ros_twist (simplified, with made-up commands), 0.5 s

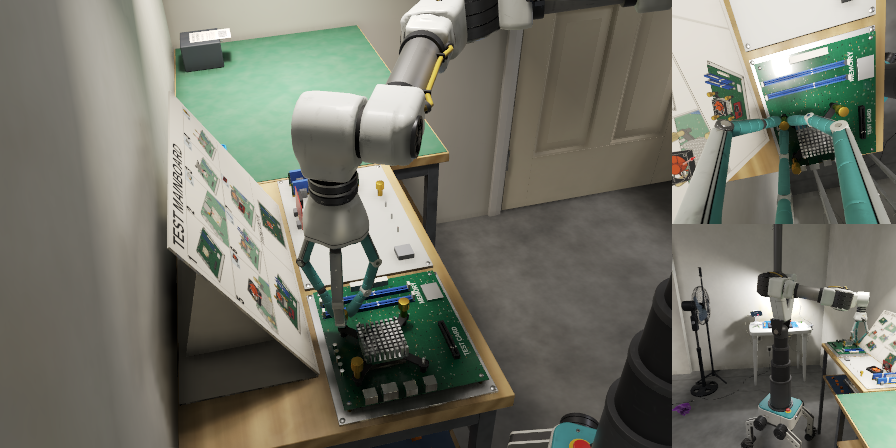R 472 227 57, 0 0 -100, -99 17 0, 11, tips 0 -11 199, 11 6 199, -10 6 199. Camera 211 796 681, 33 -73 -60, -92 -38 -6

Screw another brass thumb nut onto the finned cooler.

twist: {linear: {x: 0.000, y: 0.000, z: 0.000}, angular: {x: 0.00, y: 0.00, z: -2.05}}
gripper: {position: 0.000}
thumb: {thumb_x: 0.000, thumb_y: 0.000, thumb_z: 0.000}
index: {index_x: 0.000, index_y: 0.000, index_z: 0.000}
middle: {middle_x: 0.000, middle_y: 0.000, middle_z: 0.000}
